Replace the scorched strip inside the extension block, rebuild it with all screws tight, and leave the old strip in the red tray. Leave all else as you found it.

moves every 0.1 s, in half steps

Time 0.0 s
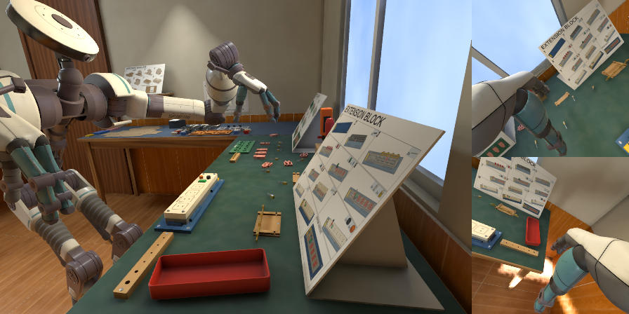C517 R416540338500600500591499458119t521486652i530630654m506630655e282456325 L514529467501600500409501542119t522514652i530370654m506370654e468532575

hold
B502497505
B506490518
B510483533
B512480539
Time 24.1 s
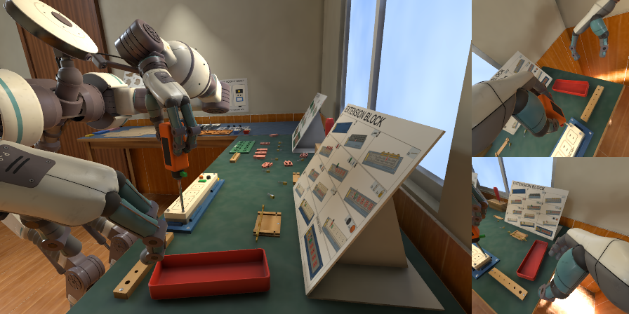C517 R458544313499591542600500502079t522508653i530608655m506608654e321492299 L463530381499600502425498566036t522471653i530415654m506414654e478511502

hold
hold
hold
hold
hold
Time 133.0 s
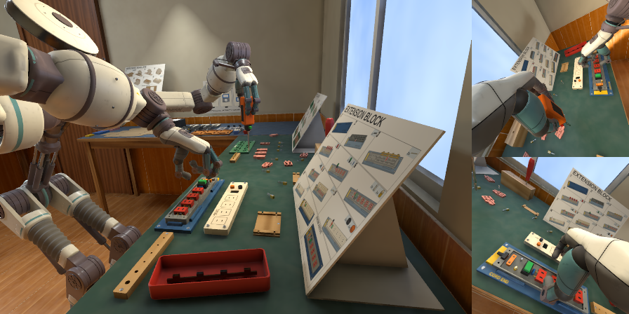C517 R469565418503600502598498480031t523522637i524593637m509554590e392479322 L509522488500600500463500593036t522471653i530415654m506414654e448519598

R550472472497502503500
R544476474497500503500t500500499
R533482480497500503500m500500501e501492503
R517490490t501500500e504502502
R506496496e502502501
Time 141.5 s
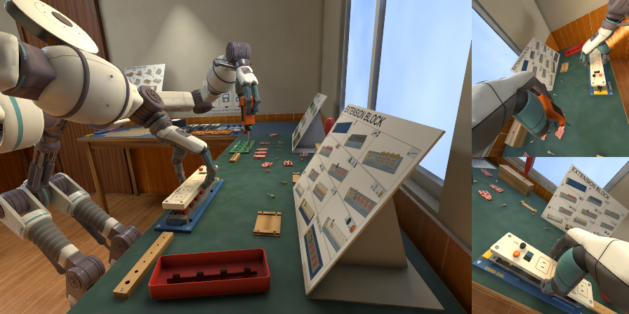C517 R465564415500600500598500479052t522520653i530592655m506593655e390478320 L509523488500600500464500593036t522471653i529415654m506415654e448518598

hold
hold
hold
hold
hold
hold
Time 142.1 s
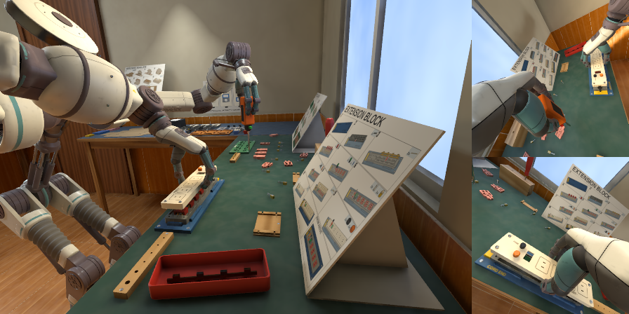C517 R465565416500600500598500479052t522520653i530592655m506593655e390478320 L509522488500600500464500593036t522471653i529415654m506415654e448518598

R502508501498498499500
R503520499497496501500
R503526499
R500524500
R497520501
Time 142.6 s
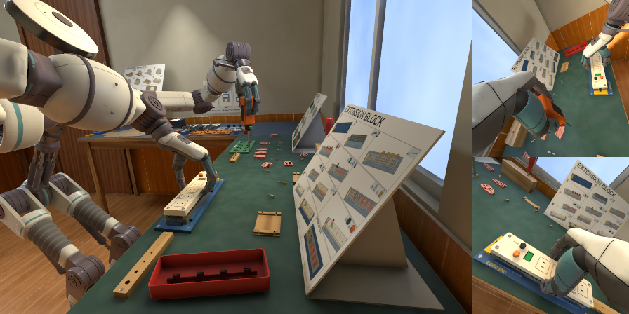C517 R466570415499600499598501480052t522520653i530592655m506593655e392480321 L509523488500600500463500593036t522471653i529415654m506415654e448518598

R498514499499500497500
R500508500
hold
hold
Lt501469491
Rt501525495i500485497m500491497
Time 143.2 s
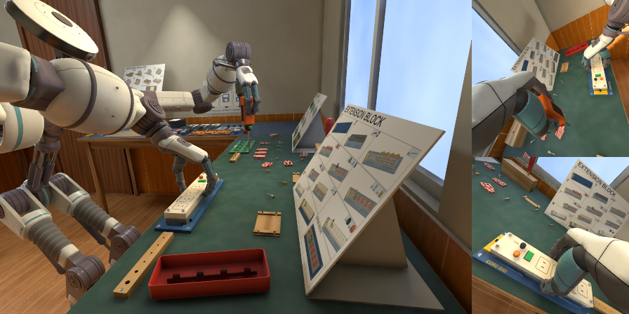C517 R466571415500600499598500480052t522520653i530592655m506593655e393481321 L509522488500600500464500593036t521471653i529415654m506415654e448518598

Rt500508499i500495499m500497499
Rt500499500i500501500m500501500
hold
Ri500501500m500501500
Rt500499500m500501500
Rt500498500i500503500m500503500
Rt500494500i500507500m500507500
Rt500493500i500510500m500509500
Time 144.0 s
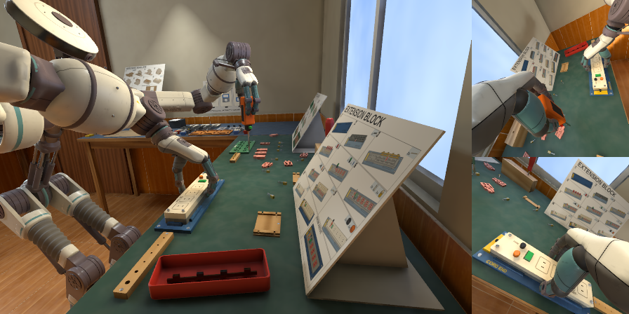C517 R466571415500600499598500480064t522514653i530599655m506599655e393481321 L509522488500600500463500593036t521471653i529415654m506414654e448518598

Rt500493500i500509500m500509500
hold
Rt500498500
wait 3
Rt500499500i500502500m500502500
hold
Rt500499500 L497496492499498502500
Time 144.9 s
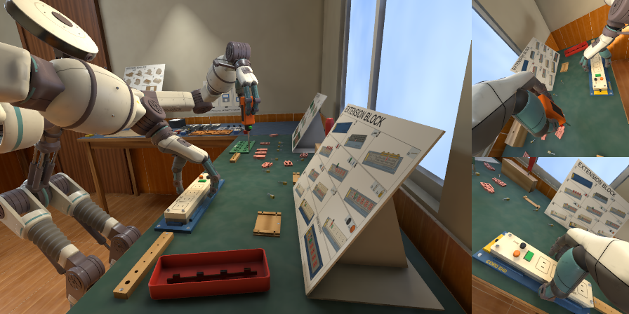C517 R466571415500600499598500480079t521508653i530608655m506608655e393481321 L509522488500600500463500593036t521471653i529415654m506414654e448518598

L492494479496492505500
R500492500 L488492458493484506500
R500474500e493494497 L482492437490478509500
R499458497 L477490424488474512500
R499452497 L475488419488472512500
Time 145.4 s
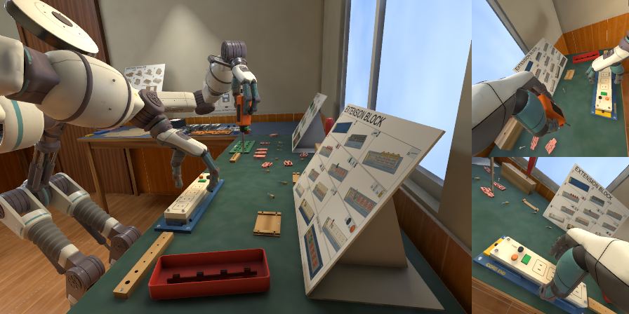C517 R466565415500600499598499480079t521508653i530608655m506608655e391479321 L504521473492599491447503585036t521471653i529415654m506414654e452519593

R496454494502500501500 L473488418486470511500
R491462485504500500500 L472488420486470511500e526500466
R483464469510500498500 L474488421486470511500e528498462
R474462449514500498500 L473488418486470511500e529500454
R474452436519502496500 L474488416486470511500e530502452
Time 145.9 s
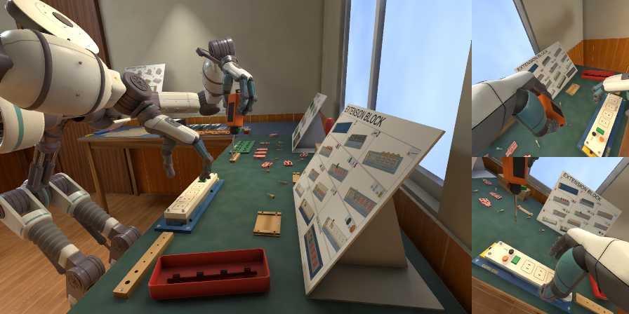C517 R462554407502600507598500480079t521508654i530608655m506608655e378477314 L497518451485596475425505566036t520471653i529415654m506414654e460520582

R482442437525502494500 L471488417486470511500e531500446
R504432451528502495500 L472490420486470511500e531502446
R533422471531502494500 L474490421486470511500t504469491e531500440
R550424487534504493500 L476492421487470514500e532502433
R558422493534504493500 L476490421487472514500e531500431
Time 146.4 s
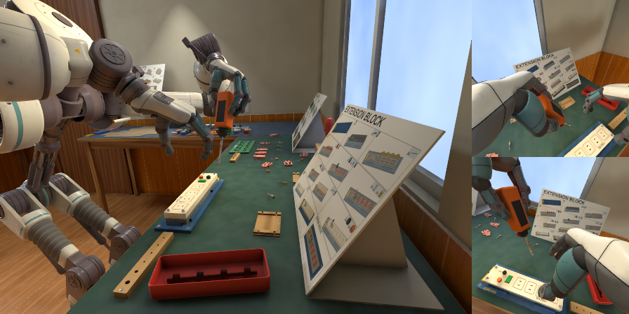C517 R468535399508594533598500478079t521508653i530608655m506608655e356480305 L490515428483590459409502542036t521471653i529415654m506414654e468520567

R559424496532502492500 L475492432489476510500e525500439
R556424497533502490500 L481494450491482505500e517500453
R548434500528504491500 L489494471495488502500
R535452500520502494500 L496496489
R522474501512502497500 L500498500
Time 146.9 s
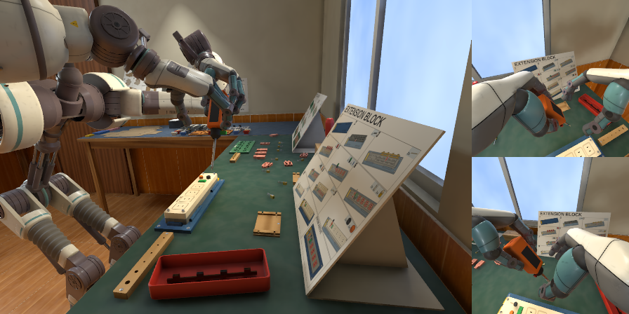C517 R480518399513583554597500477079t521508653i530608655m506608655e356480305 L487514418485587453405500531036t521471653i529415654m506414654e473520556

R509490500
hold
hold
hold
L499498502499500502500
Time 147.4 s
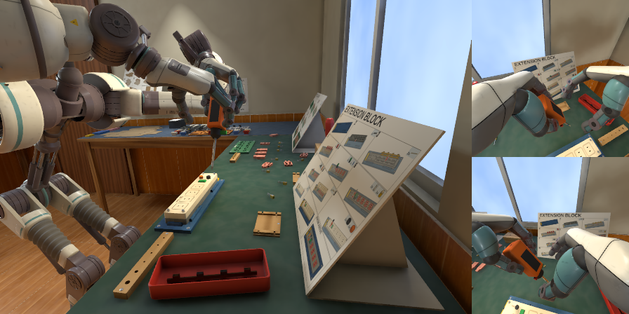C517 R481517399514582555597500476079t521508653i530608655m506608655e356480305 L487514418485587453405500531036t521471653i529415654m506414654e473520556

hold
hold
L500498500
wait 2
R501514507
R504530515
